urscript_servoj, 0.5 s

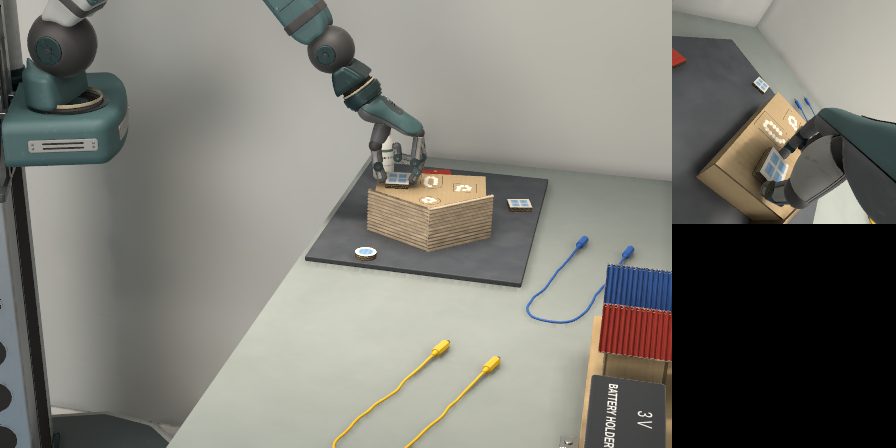R joints 21 32 108 3 -8, 604 -202 96, -2 -8 -100, 97 -26 0, 21, tips 15 21 124, 15 70 125, 6 44 68. Torso joints 648. Base. Camera 265 -1900 762, 13 91 -40, 99 -13 1
servoj([0.3728, 0.5509, 1.8893, 0.0484, -0.1350])
rq_move(200)
set_thumb([0.015, 0.021, 0.124])
set_index([0.015, 0.070, 0.125])
set_middle([0.006, 0.044, 0.068])
set_torso([0.648])
set_base([0.000, 0.000, 0.0000])

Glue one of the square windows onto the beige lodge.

servoj([0.3705, 0.5548, 1.8918, 0.0421, -0.1330])
rq_move(197)
set_thumb([0.014, 0.019, 0.124])
set_index([0.015, 0.073, 0.125])
